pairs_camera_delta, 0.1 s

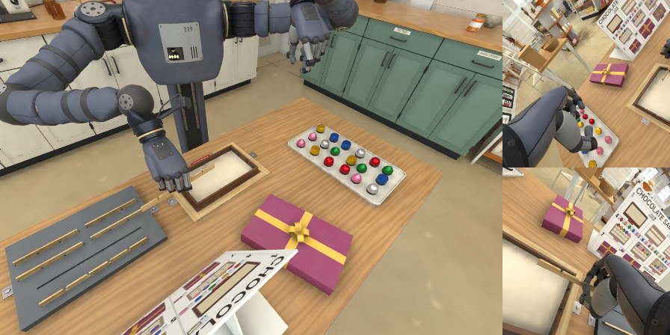R -172 51 587, 0 73 68, 62 53 -58, 0, tips 17 38 106, 19 52 108, 6 44 67, -10 41 60, -22 41 54. L 117 -247 592, -4 69 72, -33 -69 64, 22, tips 16 -21 106, 17 -73 108, 6 -44 74, -10 -40 66, -22 -39 60. Base. Camera 515, 4 -69 -72

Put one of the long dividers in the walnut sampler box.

R: position x=+41 y=-26 z=+28 rotation rx=-1.0 ry=+1.0 rz=+0.4 thumb thumb_x=+0 thumb_y=+2 thumb_z=-1 index index_x=+0 index_y=-3 index_z=-1 middle middle_x=+0 middle_y=+0 middle_z=+0 ring ring_x=+0 ring_y=+0 ring_z=+0 little little_x=+1 little_y=-1 little_z=+1 | L: position x=+0 y=+0 z=+0 grip=+1 thumb thumb_x=+0 thumb_y=+0 thumb_z=+0 index index_x=-1 index_y=+0 index_z=+0 middle middle_x=+1 middle_y=+0 middle_z=+0 ring ring_x=+0 ring_y=+0 ring_z=+0 little little_x=+0 little_y=+0 little_z=+0 | base forward=+0 left=+0 turn_left=+0.0
